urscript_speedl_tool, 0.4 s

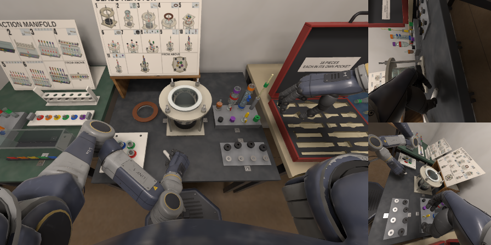R 316 331 248, 0 100 -1, -87 0 49, 36, tips 15 22 124, 23 72 126, 6 72 125, -10 40 66, -22 39 60. L -50 580 188, -47 70 53, -75 0 -66, 14, tips 15 -26 124, 15 -68 125, 6 -44 74, -10 -40 66, -22 -39 60. Base. Camera 570, 0 84 54, 100 0 0

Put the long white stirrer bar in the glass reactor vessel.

speedl(in_tool([0.000, 0.000, 0.000, 0.00, 0.00, 0.00]), a=5) # right
rq_move(160) # right
set_thumb([0.000, 0.000, 0.000]) # right
set_index([0.000, 0.000, 0.000]) # right
set_middle([0.000, 0.000, 0.000]) # right
set_ring([0.000, 0.000, 0.000]) # right
set_little([0.000, 0.000, 0.000]) # right
speedl(in_tool([0.017, 0.001, 0.019, 0.00, 0.00, 0.00]), a=5) # left
rq_move(239) # left
set_thumb([0.000, -0.007, 0.002]) # left
set_index([0.000, 0.007, 0.002]) # left
set_middle([0.000, 0.000, 0.000]) # left
set_ring([0.000, 0.002, 0.002]) # left
set_little([0.000, 0.000, 0.000]) # left
set_base([0.000, 0.000, 0.000])
